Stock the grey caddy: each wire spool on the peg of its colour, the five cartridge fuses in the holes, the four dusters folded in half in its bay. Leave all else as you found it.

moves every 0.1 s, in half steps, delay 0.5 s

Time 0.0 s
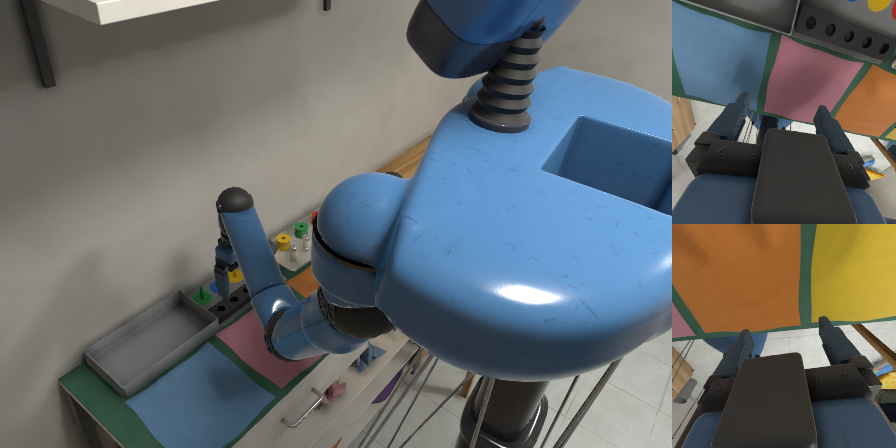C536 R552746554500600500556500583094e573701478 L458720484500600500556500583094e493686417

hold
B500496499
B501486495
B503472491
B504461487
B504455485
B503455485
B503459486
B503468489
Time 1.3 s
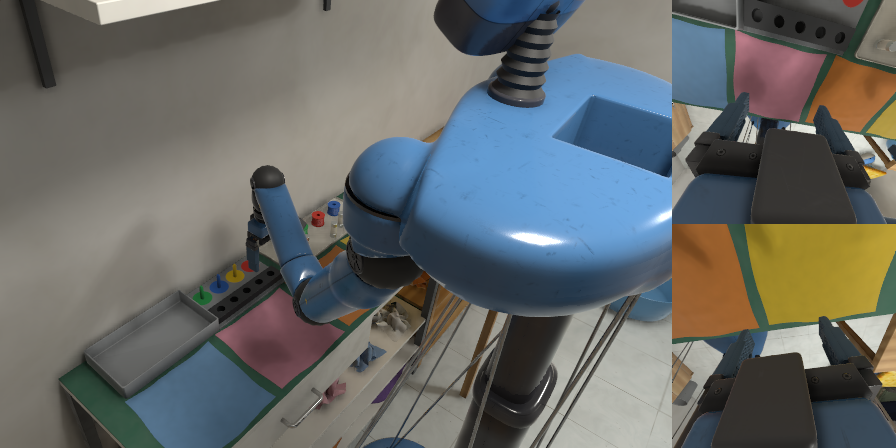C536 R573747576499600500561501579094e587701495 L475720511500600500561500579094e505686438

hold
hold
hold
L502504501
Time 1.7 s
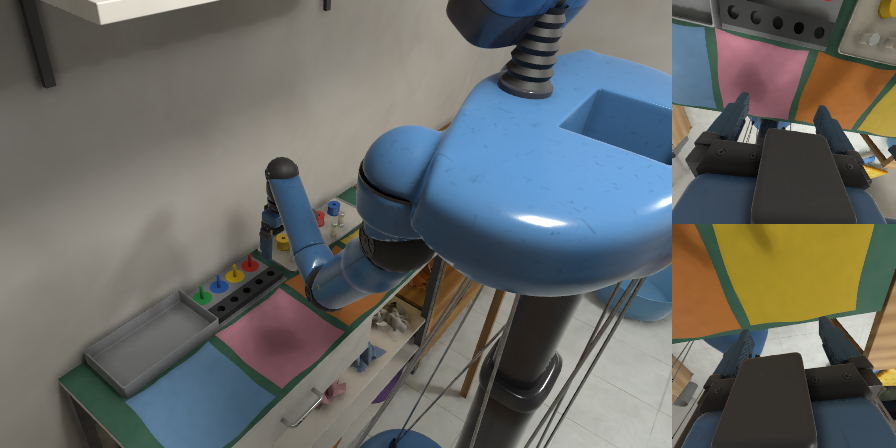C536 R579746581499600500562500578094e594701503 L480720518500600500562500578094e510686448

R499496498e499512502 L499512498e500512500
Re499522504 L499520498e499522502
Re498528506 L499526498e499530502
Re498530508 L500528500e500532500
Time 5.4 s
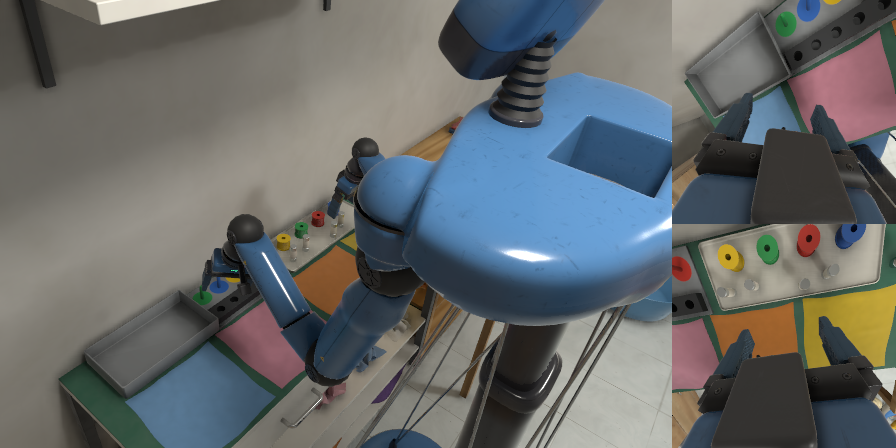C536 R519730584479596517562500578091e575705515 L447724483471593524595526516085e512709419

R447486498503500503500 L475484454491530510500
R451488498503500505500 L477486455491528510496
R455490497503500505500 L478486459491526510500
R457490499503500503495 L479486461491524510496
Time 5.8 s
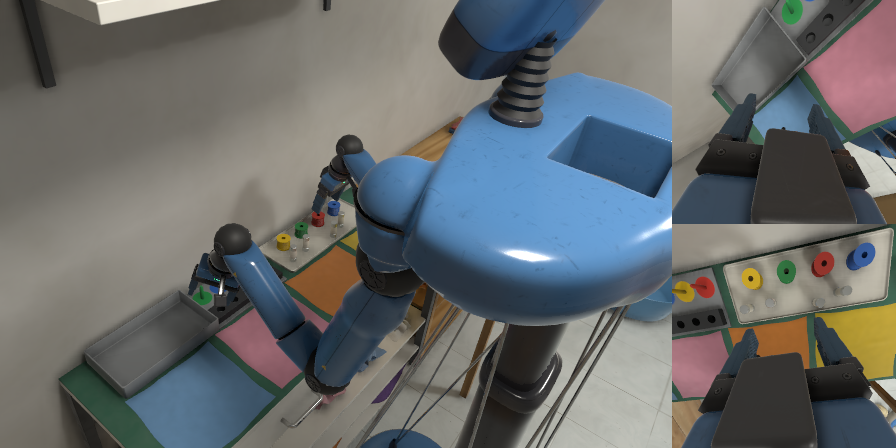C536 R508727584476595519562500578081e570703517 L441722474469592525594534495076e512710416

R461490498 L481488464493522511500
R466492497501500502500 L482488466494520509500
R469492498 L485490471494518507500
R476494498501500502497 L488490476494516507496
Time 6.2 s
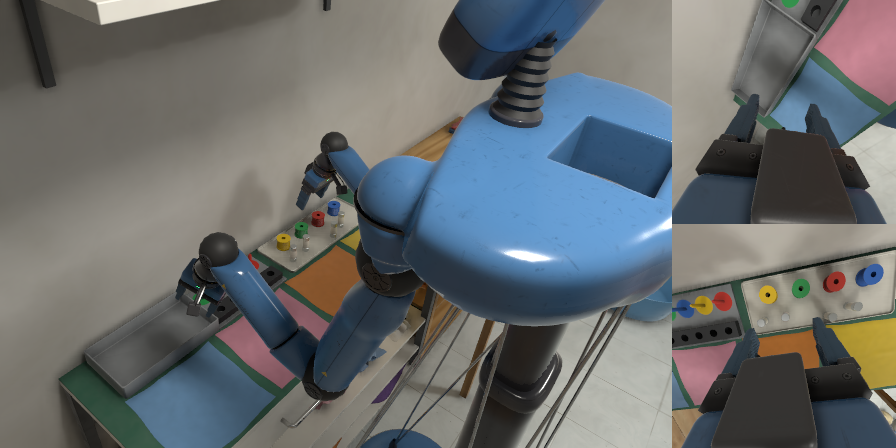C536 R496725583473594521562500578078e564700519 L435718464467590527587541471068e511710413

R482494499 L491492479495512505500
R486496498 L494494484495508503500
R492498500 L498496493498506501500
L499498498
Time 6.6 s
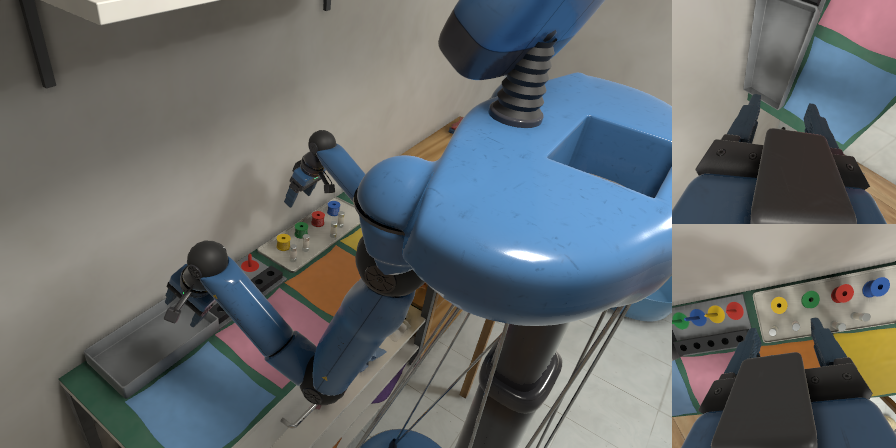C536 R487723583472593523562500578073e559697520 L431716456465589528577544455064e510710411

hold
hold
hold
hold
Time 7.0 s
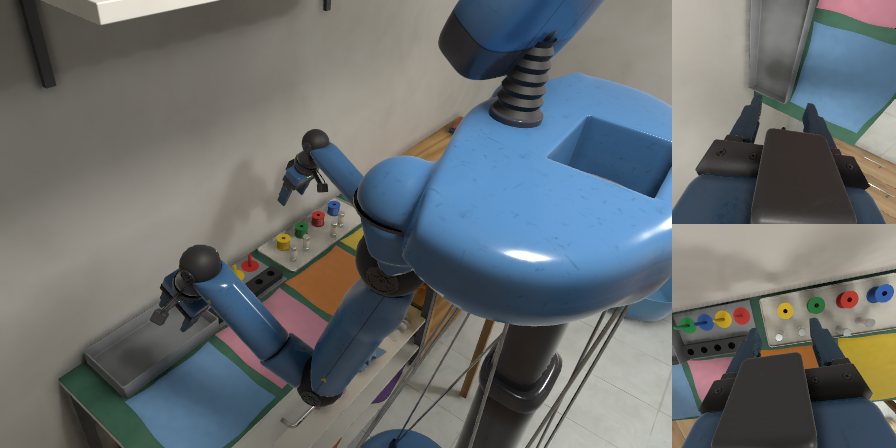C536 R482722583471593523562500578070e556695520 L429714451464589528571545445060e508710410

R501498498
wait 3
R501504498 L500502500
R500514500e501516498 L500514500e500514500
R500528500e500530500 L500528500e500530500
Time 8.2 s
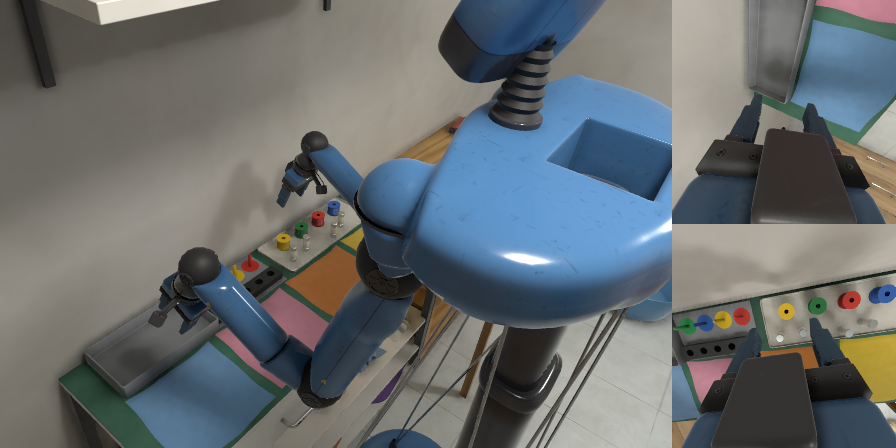C536 R482725582471593523562500578070e556698520 L428717451465589528570545444060e508713410

R500536500e500540500 L500536500e500540500
R500538500e500540500 L500540500e500540500
R500540500e502542499 L500540500e500540500
R502540501e502542499 L500540500e500540500
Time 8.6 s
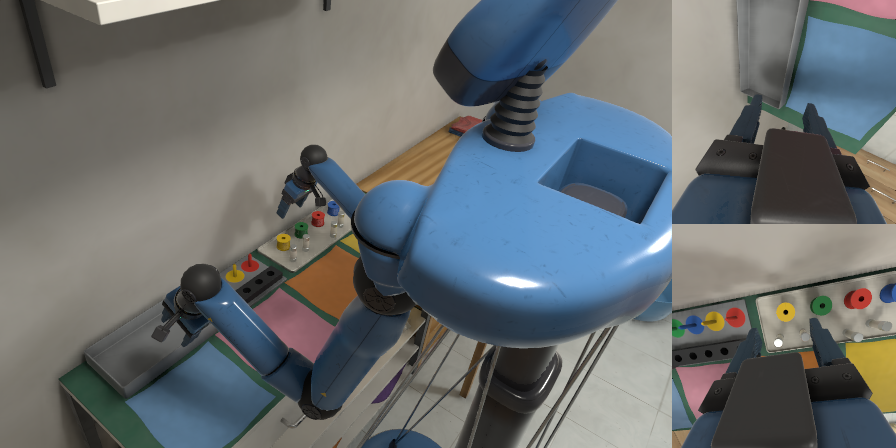C536 R482736582471593523562500578070e557707520 L428728451465589528570545444060e509722409

R502536499e500540500 L500536500e500540500
R501532498e500538500 L500532500e498538501
R500522500e498534501 L500522500e493534502
R500508500
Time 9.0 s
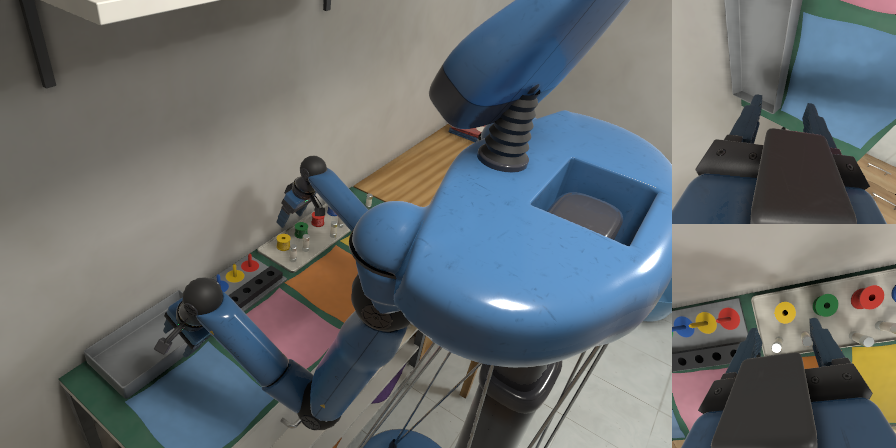C536 R482743582471593523562500578070e557714520 L428735451465589528570545444060e509729410

hold
hold
hold
hold
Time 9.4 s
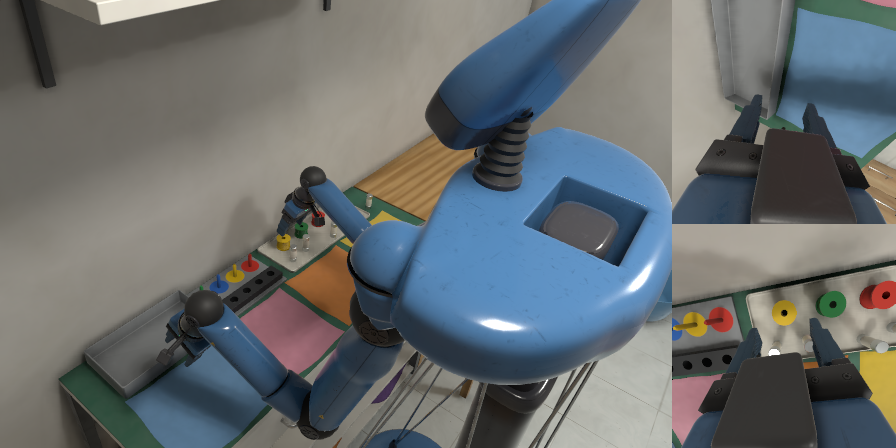C536 R482751582471593523562500578070e557723520 L428743451465589528570545445060e509737410

R492520508500500500497
R483538516
R480544520
R481544518
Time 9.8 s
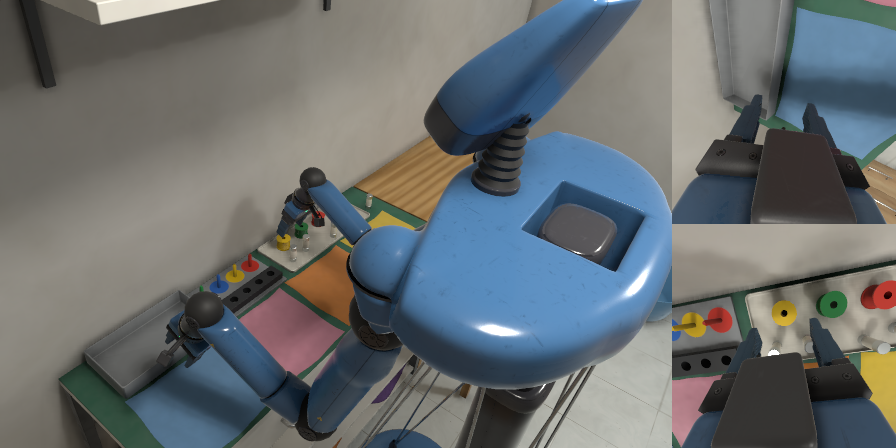C536 R482752582471593523562500578070e556725520 L428744451465589528570545445060e508740410

R487540511502500501497
R492532506
R495526505
R495524503
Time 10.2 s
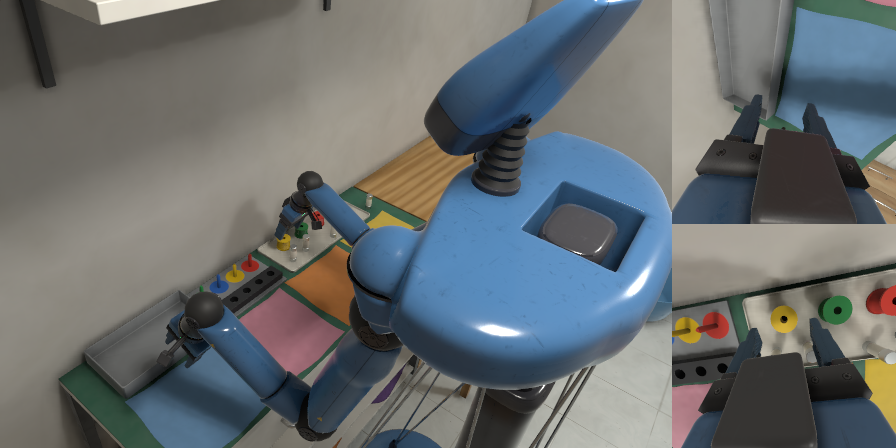C536 R480757585471593523562500578070e556724521 L428744451465589528570545444060e508740410

R498518501
R498512501
R500506500
hold
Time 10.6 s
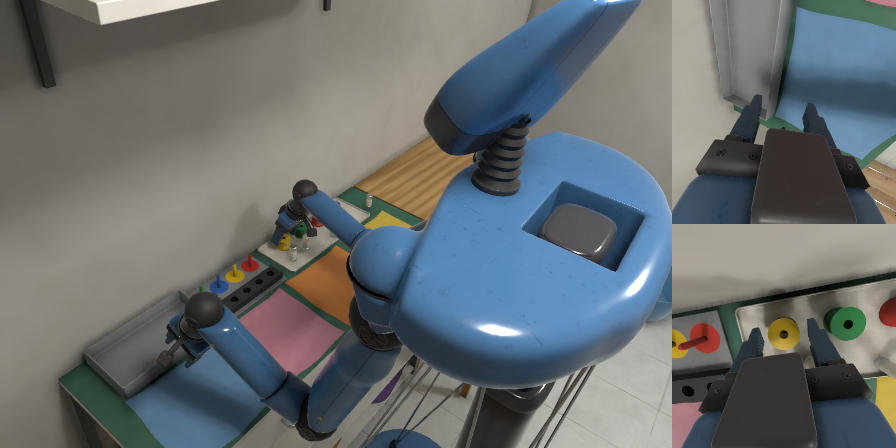C536 R477765587471593523562500578064e554723522 L428744451465589528570545444060e508740410

hold
R500500500
R500500500500500500493
hold
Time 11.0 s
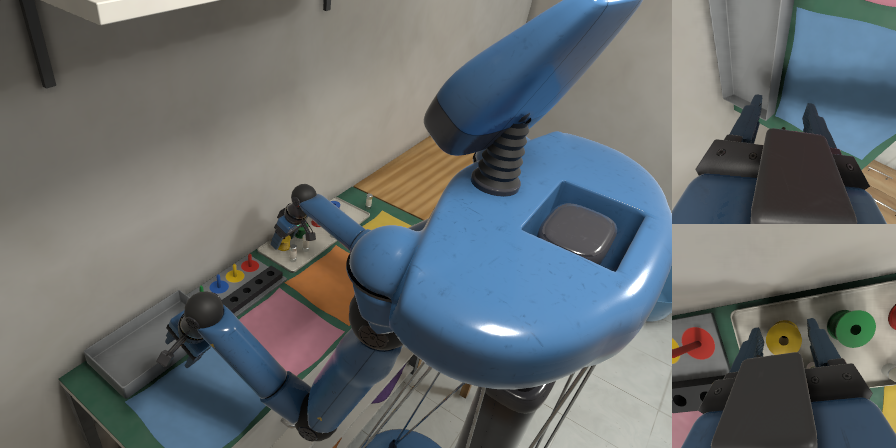C536 R476769588471593524562500578064e554723522 L428744451465589528570545444060e508740410

hold
R500500500500500500493
hold
R500498500500500500493
hold
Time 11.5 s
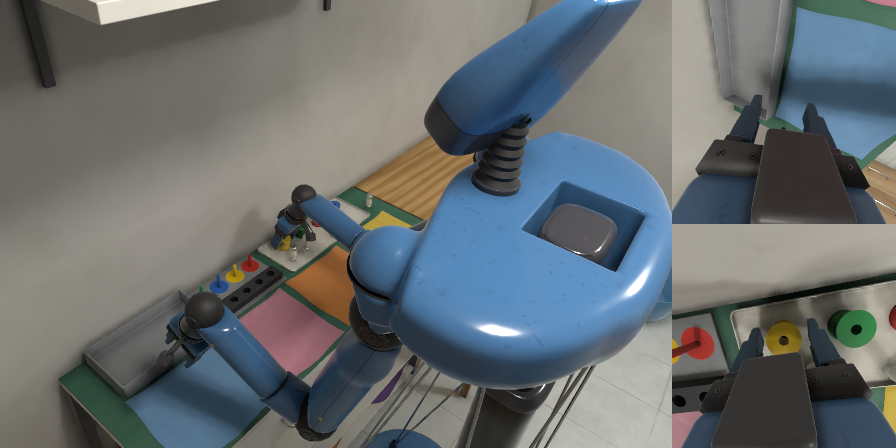C536 R476769588471593524562500578057e554723522 L428744451465589528570545444060e508740410

R500498500500500500493
hold
hold
hold
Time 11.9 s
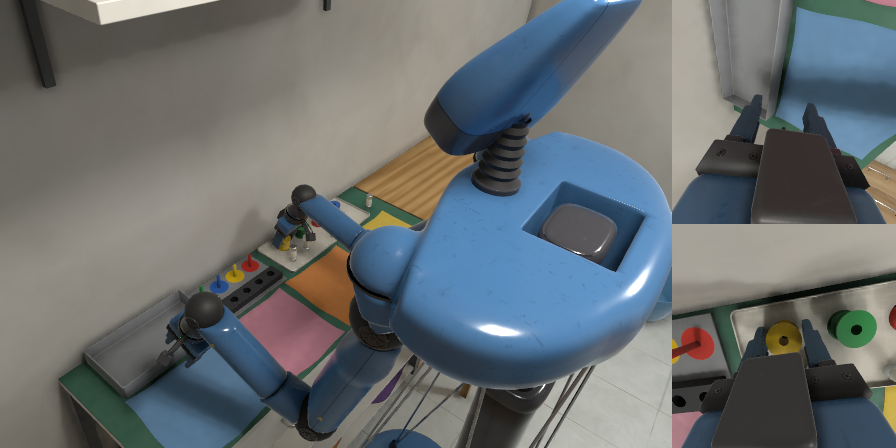C536 R476769588471593524562500578045e554723522 L428744451465589528570545444060e508740410

hold
R500484500
R500468500
R500458500
R501454498
R501454498
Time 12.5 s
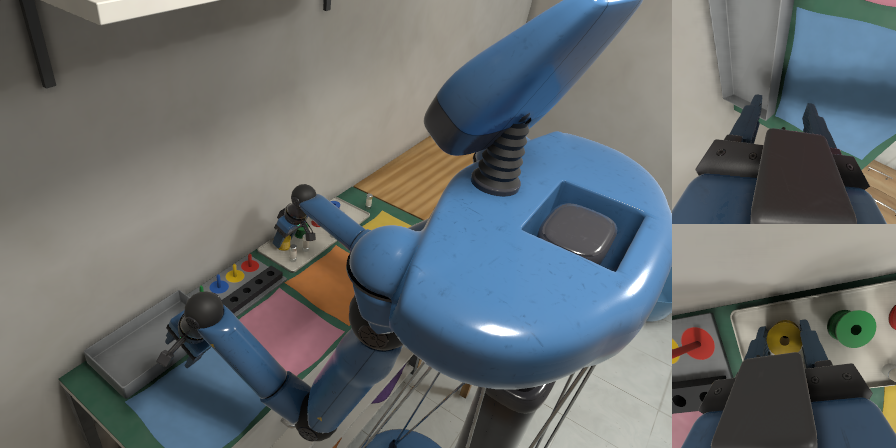C536 R476769588471593524562500578044e554723522 L428744451465589528570545444060e508740410

R499458498
R486464482
R469468461
R456474441
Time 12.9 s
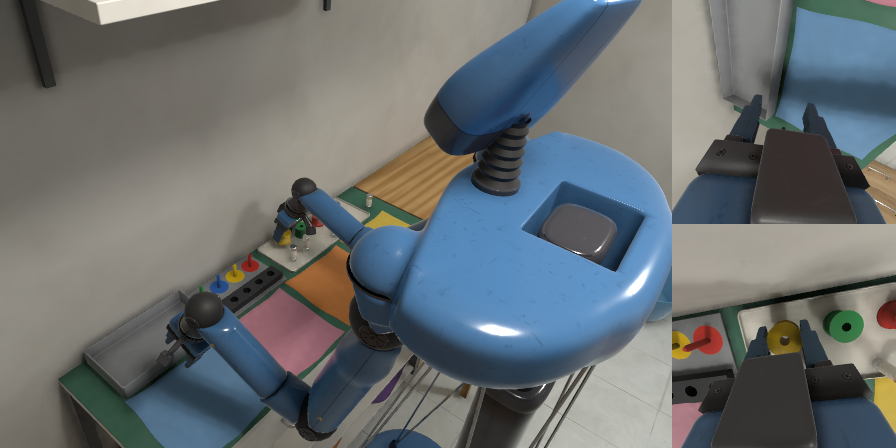C536 R476762588471593524562500578044e553722523 L428744451465589528570545444060e508740410

R446482430
R443492427
R442500431
R442502431499498502500
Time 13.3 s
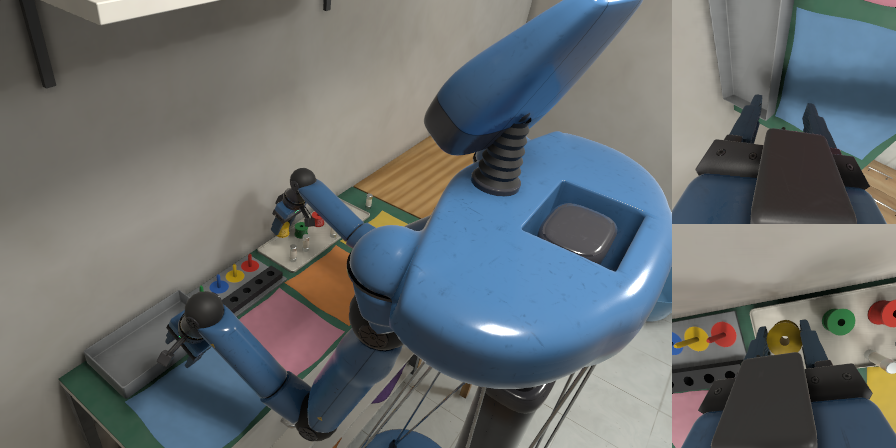C536 R473753583471593524562500578044e550720522 L428744451465589528570545444060e508740410

R440502430
R441506433
R446504438
R457504452
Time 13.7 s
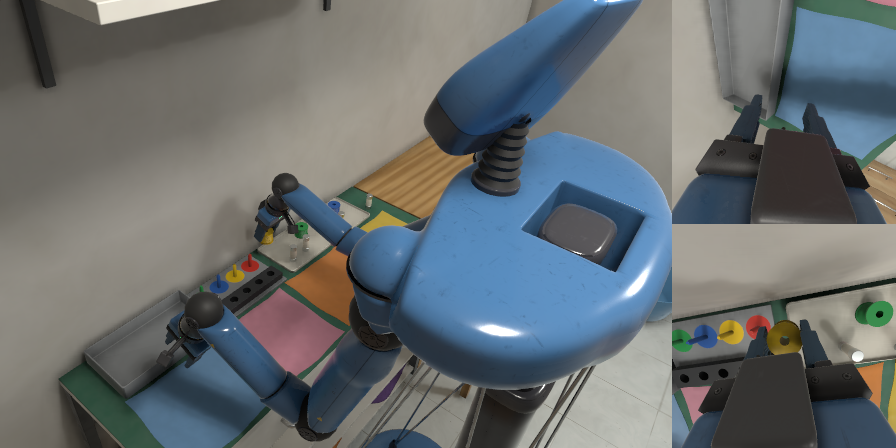C536 R462751570471593524562499578044e546719517 L428744451465589528570545445060e508740410

R469502467
R486500484
R495500495
hold
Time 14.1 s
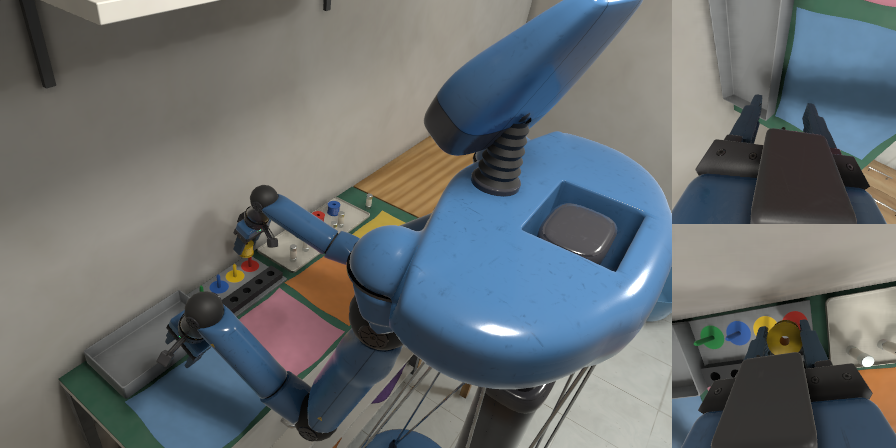C536 R447752553471593523562500579044e537715510 L428744451465589528570545444060e508740410

hold
R501500498
R499504496
R497508495
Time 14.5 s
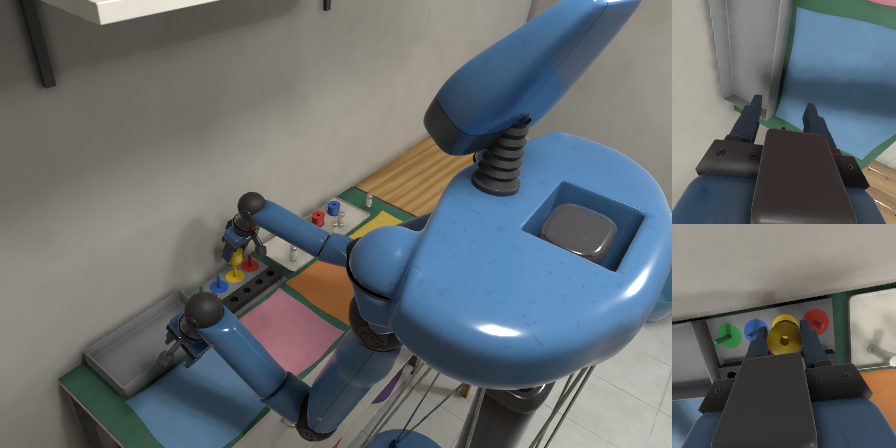C536 R443753549471593523562500579044e534713508 L428744451465589528570545444060e508740410

R499510498
R501510498
R500512500
R500512500
R500512500
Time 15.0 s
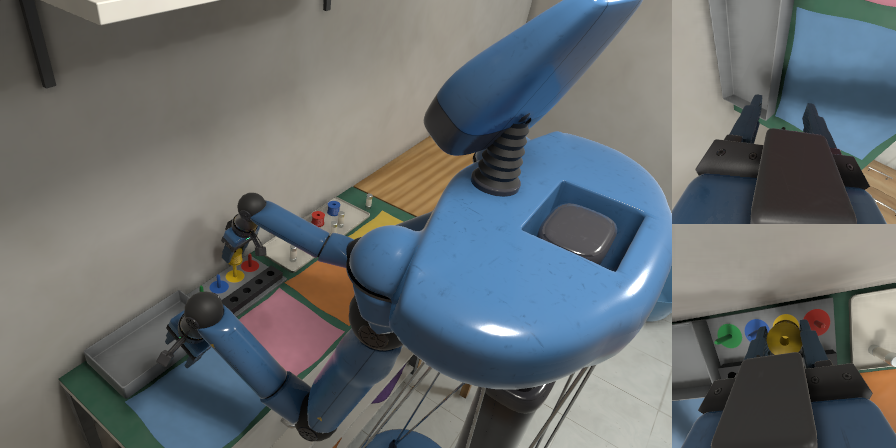C536 R443753548470593523562500579044e534713508 L428744451465589528570545444060e508740410

R502514499
R502514501
R501518498
R501518498
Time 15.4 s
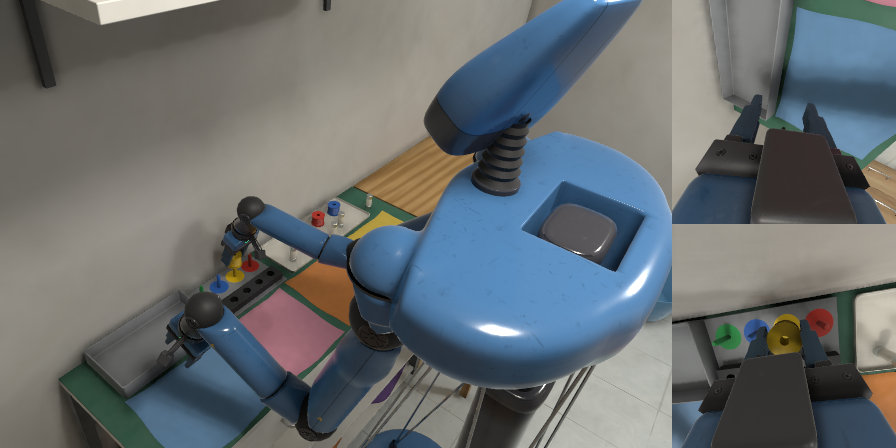C536 R442756548470593523562500579044e534713508 L428744451465589528570545444060e508740410

R501520498
R501522498
R501522498
R501520498
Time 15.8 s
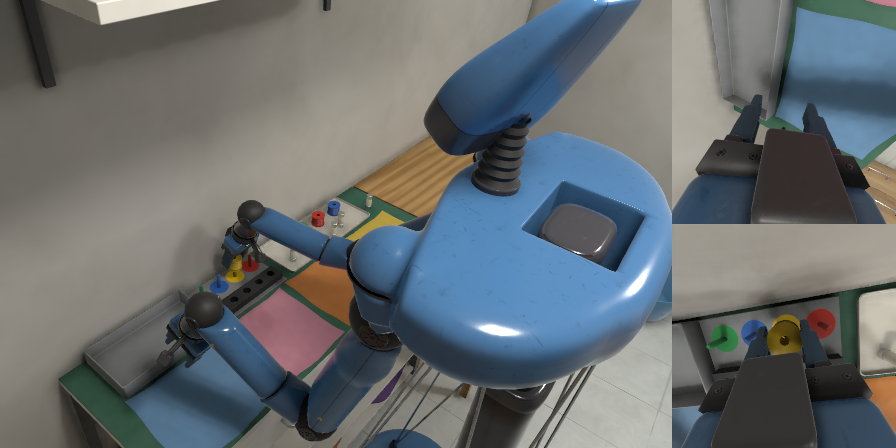C536 R443759548470593523562500579044e535714507 L428744451465589528570545444060e508740410

R502514499
R501510498
R501506498
hold
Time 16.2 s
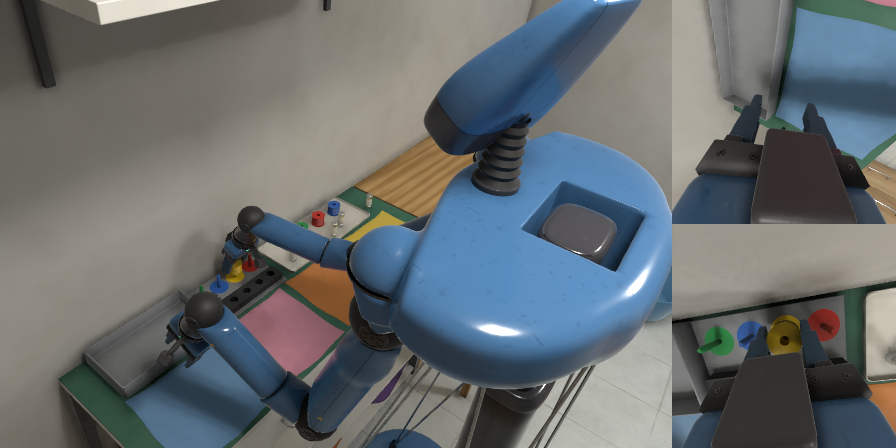C536 R442764548470593523562500579044e535714507 L428744451465589528570545444060e508740410

hold
R501498498500500500511
hold
hold
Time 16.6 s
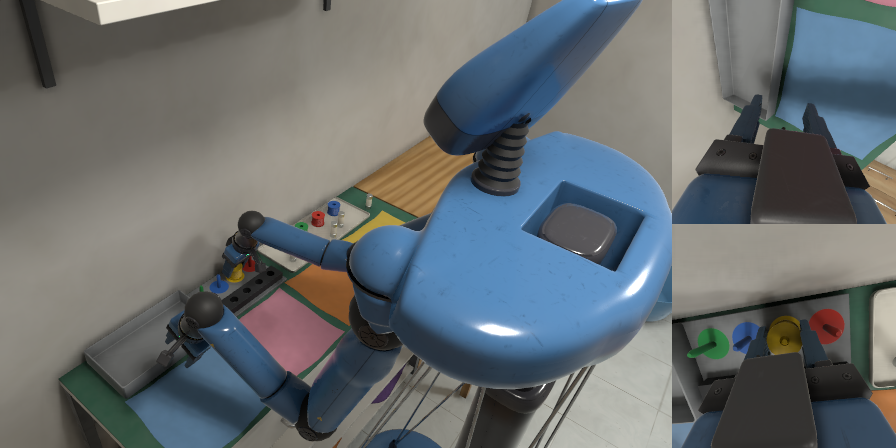C536 R443768548470593523562500579044e535714507 L428744451465589528570545444060e508740410

hold
hold
hold
hold
hold
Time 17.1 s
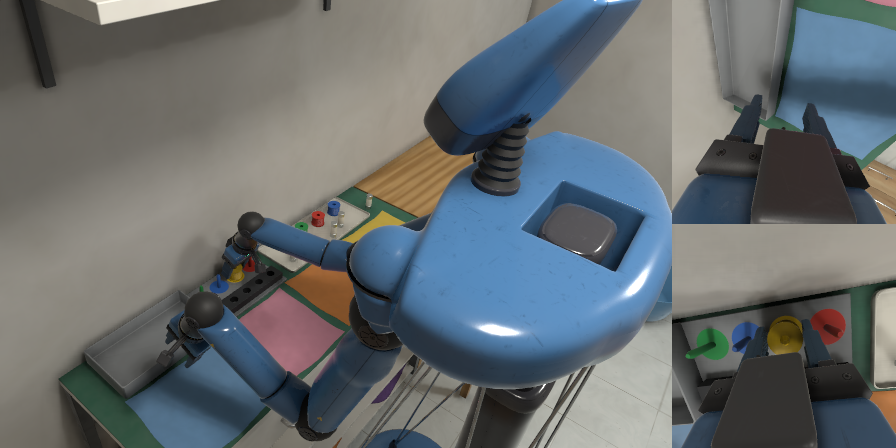C536 R442768548470593523562500579055e535714507 L428744451465589528570545444060e508740410

R502480499
R505460497
R505452497
R509452498500500500504
R522456510
R537464526500502500509
R550472544
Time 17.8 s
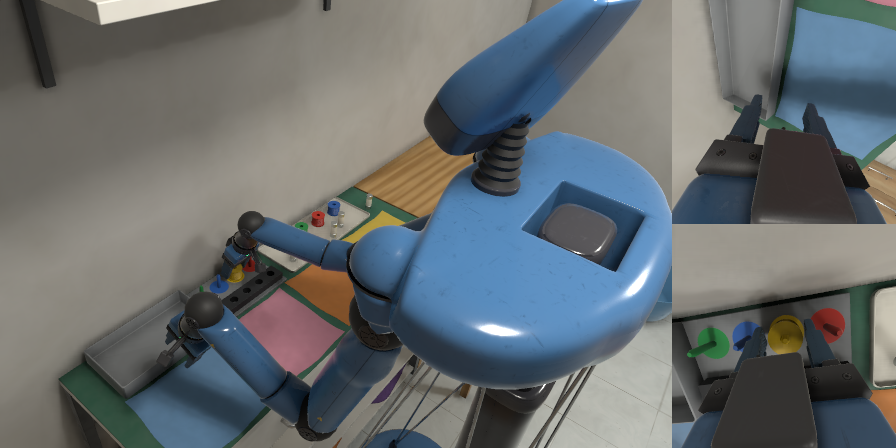C536 R443766548470593523562500579055e535715507 L428744451465589528570545444060e508740410

R556480556
R554490562
R550498561
R550502563
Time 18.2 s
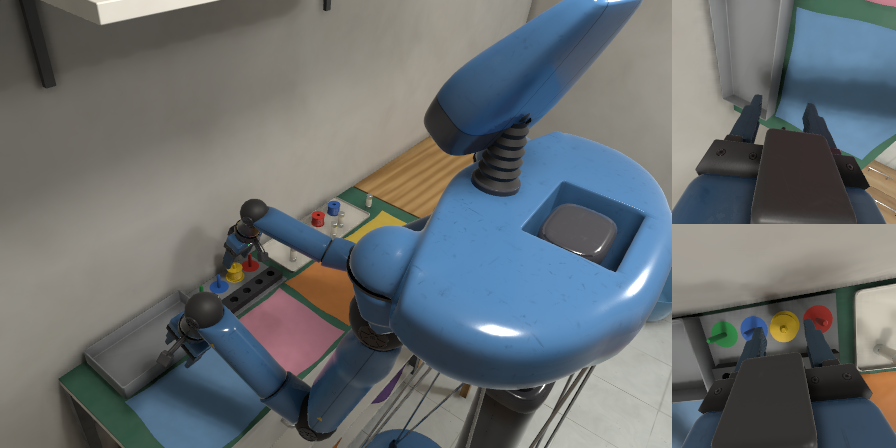C536 R445756548470593523562500579055e537716507 L428744451465589528570545445060e508740410

R551502567
R552500569
R554500570
R555502568
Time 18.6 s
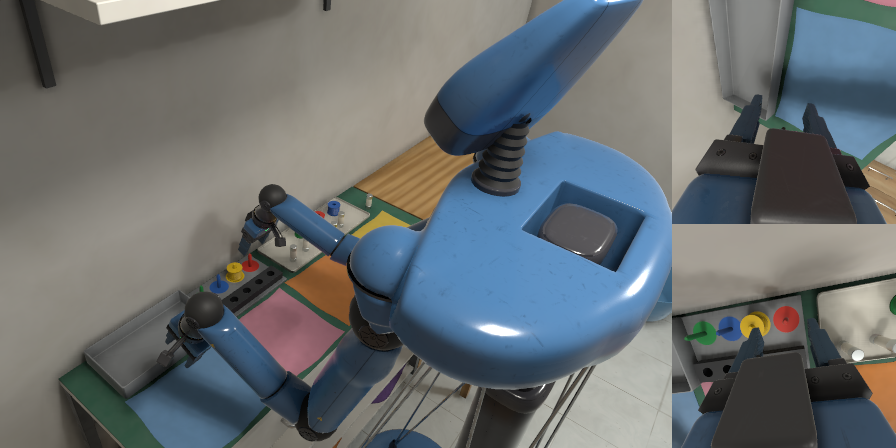C536 R457751559470592524562500578064e543720512 L428744451465589528570545444060e508740410

R553504566
R550504563
R546504560
R542502554
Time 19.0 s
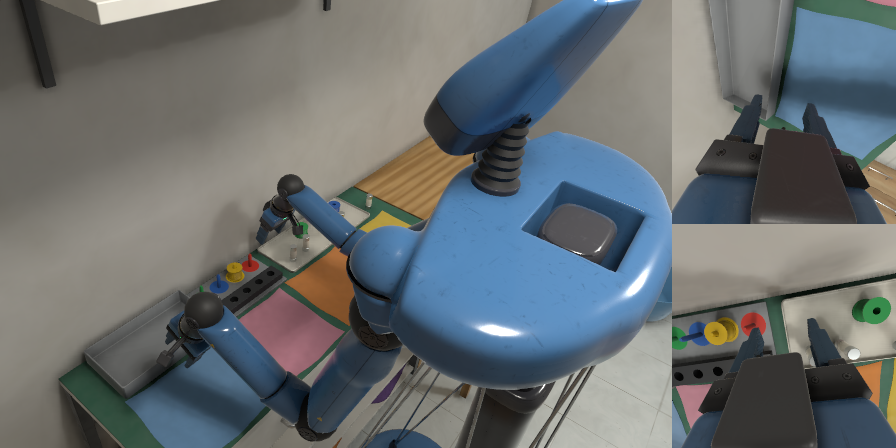C536 R468752574470593523562500578064e549722518 L428744451465589528570545445060e508740410

R537504547
R530504537
R522506528
R515514522
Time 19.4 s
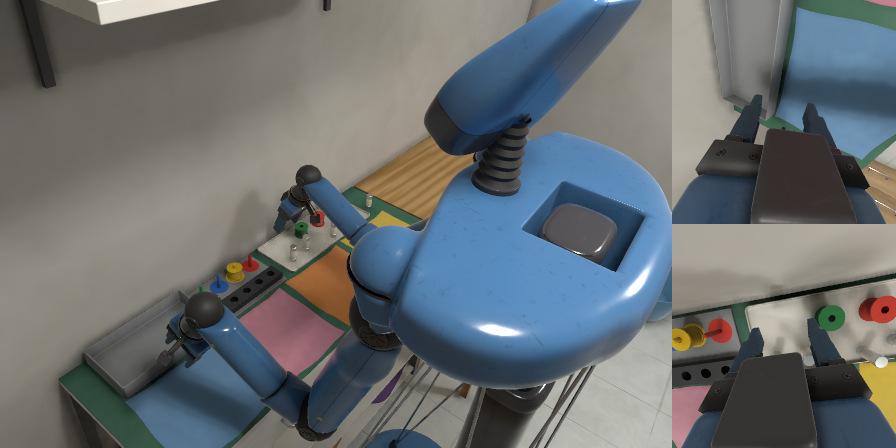C536 R480752589470593523562500578064e554722524 L428744451465589528570545444060e508740410

R509524519
R504532516
R501536513
R498534506
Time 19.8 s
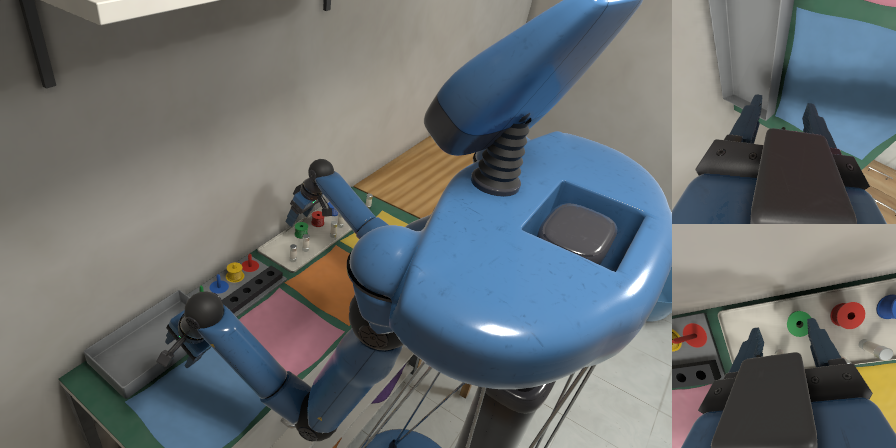C536 R488753599470593523562500578064e558721529 L428744451465589528570545444060e508740410

R498530501
R498528499
R500526500
R500520500
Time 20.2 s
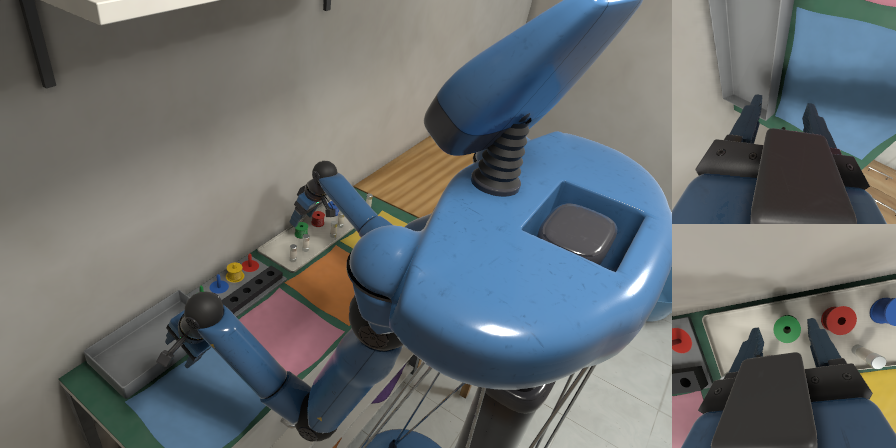C536 R490758604470593524562500578064e559721530 L428744451465589528570545444060e508740410

R500514500
R498506499
R500502500
hold
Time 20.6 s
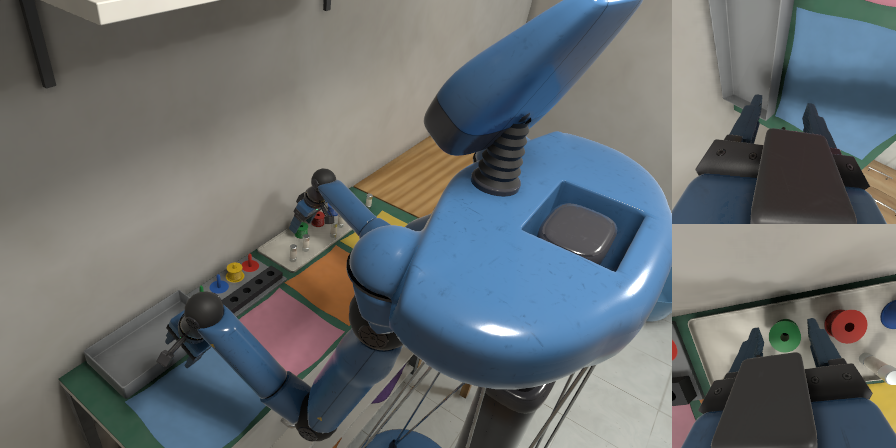C536 R490766605470593524562500578064e559721530 L428744451465589528570545444060e508740410

hold
R500500500498498499493
hold
R500498500500500500500
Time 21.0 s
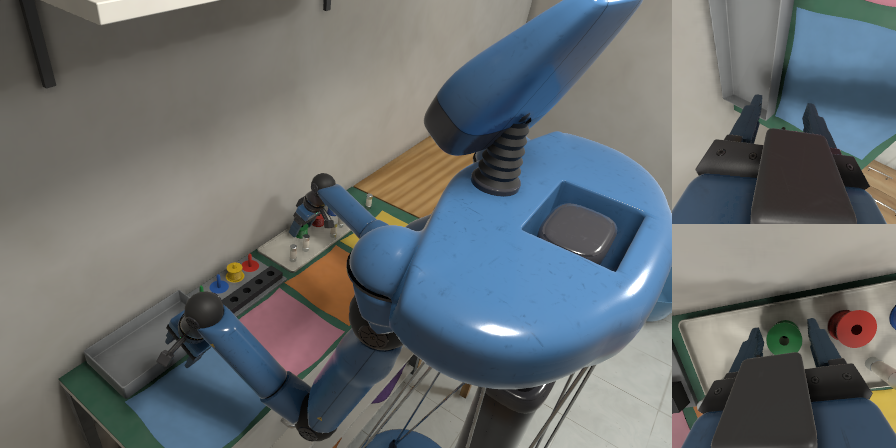C536 R490769605470593524562500578064e559721530 L428744451465589528570545444060e508740410

R500498500500500500493
hold
R500498500500500500493
hold
R500500500502500501493
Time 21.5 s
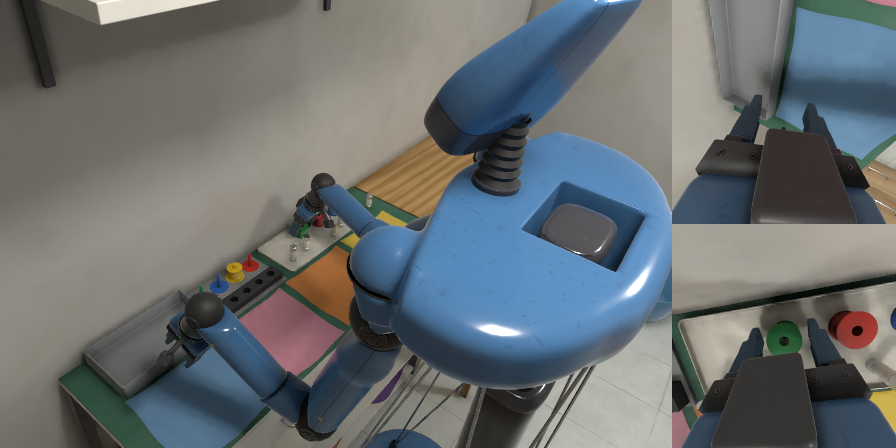C536 R490769605470593523562501579059e559720531 L428744451465589528570545444060e508740410

hold
hold
hold
hold
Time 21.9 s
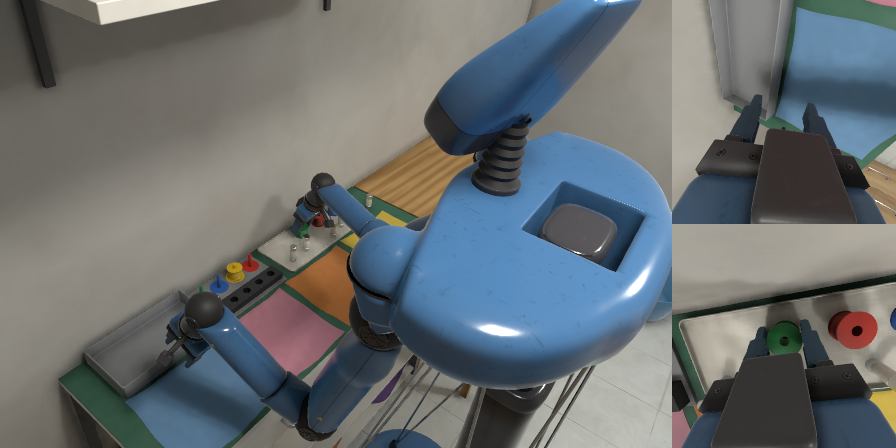C536 R490769605470593523562501579045e559720531 L428744451465589528570545444060e508740410

R500488500
R500472500
R500460500
R501456498
R500456500
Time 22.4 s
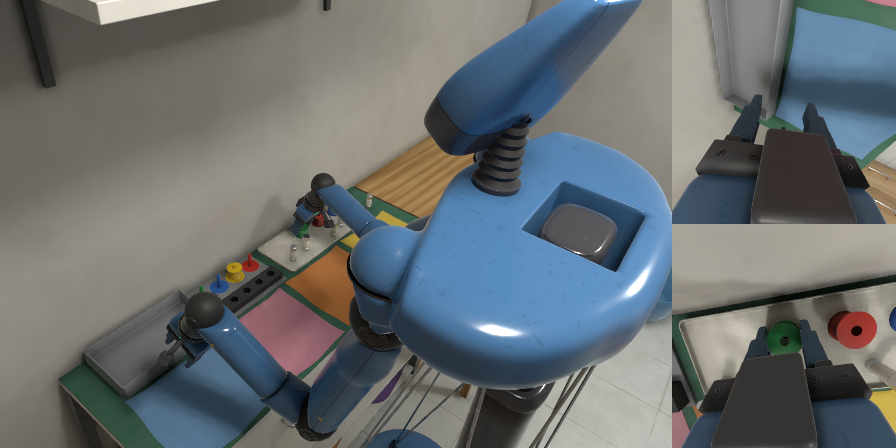C536 R490769605470593523562500579044e559721530 L428744451465589528570545445060e508740410

R499456498
R488458482
R474462466
R459470450
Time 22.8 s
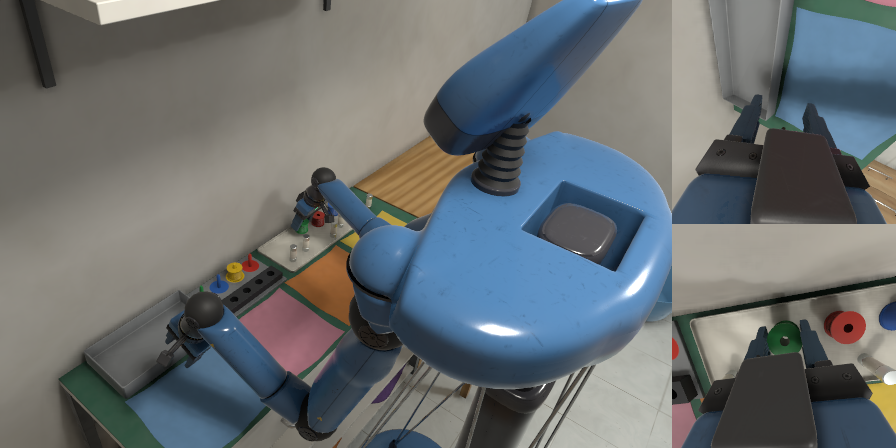C536 R490763605470593523562500579044e559720531 L428744451465589528570545444060e508740410

R452478438
R451488435
R452496440
R454498440
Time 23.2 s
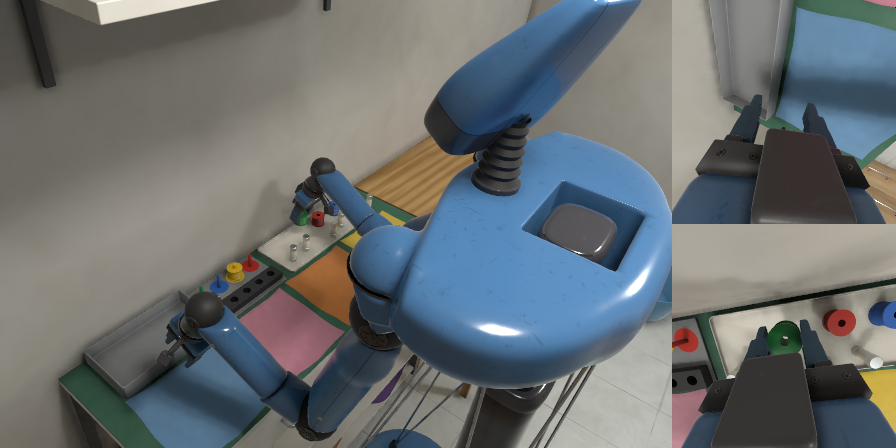C536 R488754602470592523562500579044e557719531 L428744451465589528570545444060e508740410

R452498440
R450500437
R448500437
R448498437
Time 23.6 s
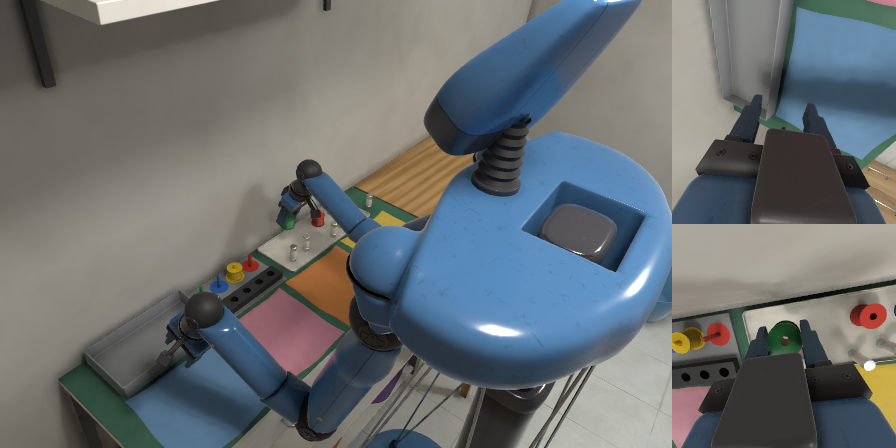C536 R476750587470593523562500579044e551720524 L428744451465589528570545445060e508740410

R447498434
R447500434
R446500436
R448500437
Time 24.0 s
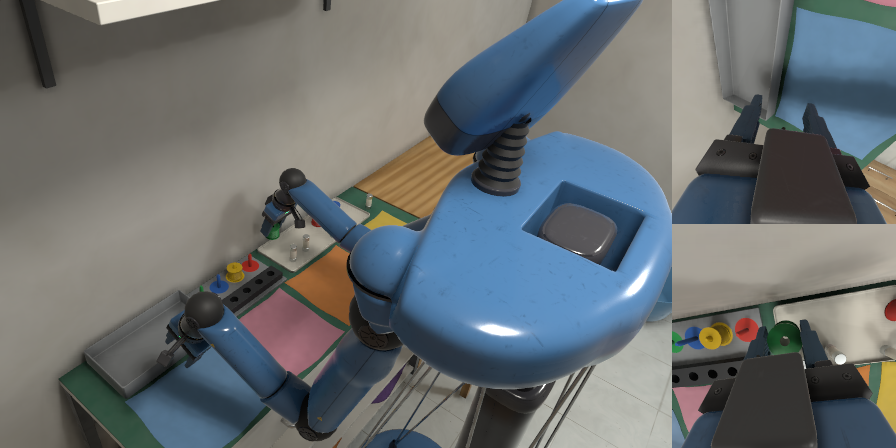C536 R465750574470593523562500579044e546719518 L428744451465589528570545444060e508740410

R448498437
R450498437
R451498442
R455500445
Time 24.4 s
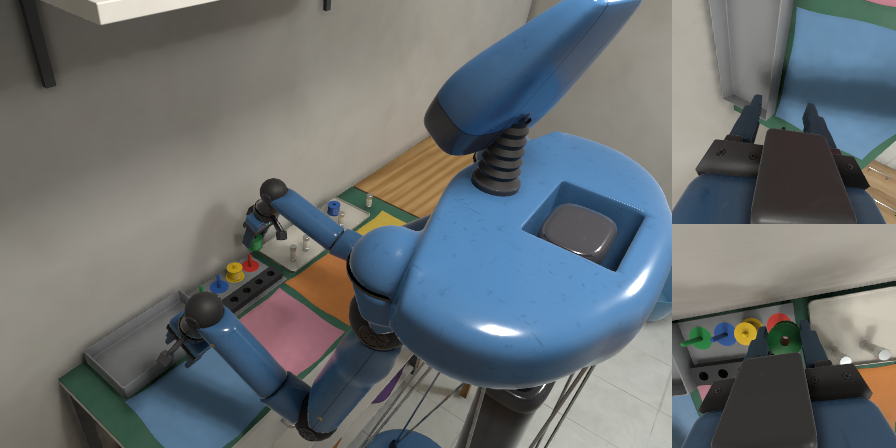C536 R454750561470593523562500579044e542718514 L428744451465589528570545444060e508740410

R456500445
R459500450
R461500453
R464500455
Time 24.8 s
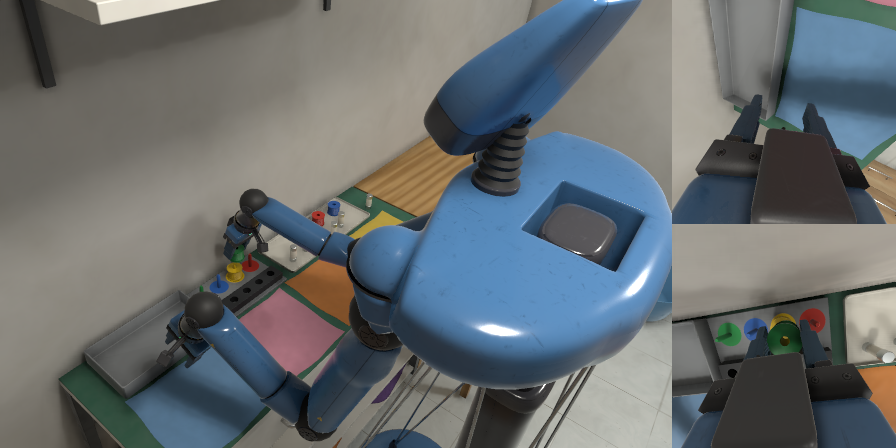C536 R443750548471593523562500579044e535713508 L428744451465589528570545444060e508740410

R469500459
R473504462
R474508464
R478512472
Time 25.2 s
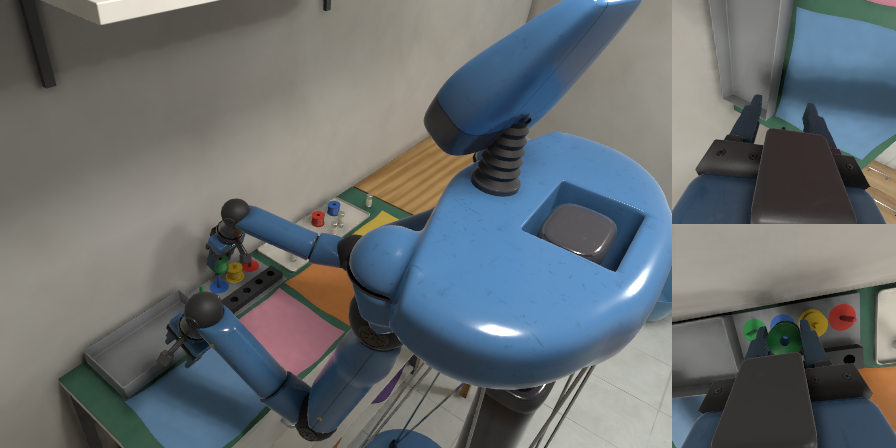C536 R432751535470593523562500579044e527706502 L428744451465589528570545444060e508740410

R483512479
R491506487
hold
hold
